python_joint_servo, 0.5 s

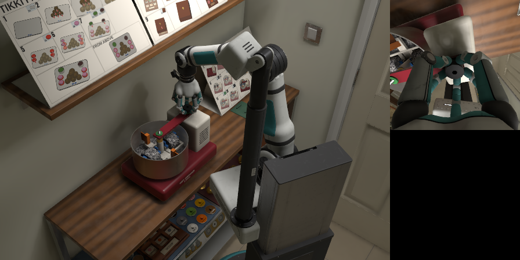R joints -21 10 108 0 63 152, 500 170 1102, -1 -1 -100, -65 -76 1, 32, tips 0 -25 145, 21 -12 145, 15 17 145, -10 22 146, -24 -5 145. Torso joints 702. Base. Camera -832 675 2286, 68 -28 -68, -37 -93 0
arm.servo_j([-0.369, 0.169, 1.890, -0.003, 1.093, 2.654])
arm.gripper.move(0.032)
arm.move_thumb(0.000, -0.025, 0.145)
arm.move_index(0.021, -0.012, 0.145)
arm.move_middle(0.015, 0.017, 0.145)
arm.move_ring(-0.010, 0.022, 0.146)
arm.move_little(-0.024, -0.005, 0.145)
torso.move(0.702)
base.move(0.000, 0.000, 0.000)

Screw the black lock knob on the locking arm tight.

arm.servo_j([-0.370, 0.170, 1.888, -0.004, 1.096, 2.642])
arm.gripper.move(0.042)
arm.move_thumb(0.000, -0.031, 0.145)
arm.move_index(0.027, -0.014, 0.146)
arm.move_middle(0.019, 0.023, 0.146)
arm.move_ring(-0.014, 0.026, 0.146)
arm.move_little(-0.029, -0.007, 0.146)
